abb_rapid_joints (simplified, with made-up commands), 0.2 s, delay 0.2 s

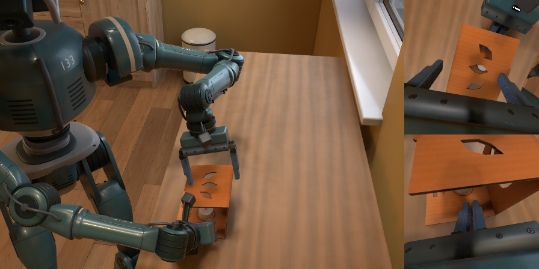R joints 57 -17 -59 34 -88 74 -110, 439 217 859, -38 69 -61, 67 66 33, 6. L joints 41 66 -40 133 -118 93 12, 397 272 973, 34 0 -94, -63 -74 -23, 108. Torso joints 415. Base. Camera 1033 -212 1717, -65 46 -61, 58 81 -1
T_ROB_R: MoveAbsJ [56.6,-16.7,-58.7,33.7,-87.9,73.7,-110.5], v10, fine, tool0;
T_ROB_R: g_MoveTo 6.3;
T_ROB_L: MoveAbsJ [41.3,66.2,-40.4,132.7,-117.5,93.0,12.3], v10, fine, tool0;
T_ROB_L: g_MoveTo 107.7;
Set_torso [415.2];
Set_base [0.0,0.0,0.0];

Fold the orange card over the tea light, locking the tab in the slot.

T_ROB_R: MoveAbsJ [56.4,-17.2,-59.1,32.2,-88.5,73.3,-111.1], v40, fine, tool0;
T_ROB_R: g_MoveTo 8.6;
T_ROB_L: MoveAbsJ [36.8,63.1,-48.5,139.3,-137.8,94.5,18.0], v200, fine, tool0;
T_ROB_L: g_MoveTo 107.8;
Set_base [-0.2,0.1,0.0];
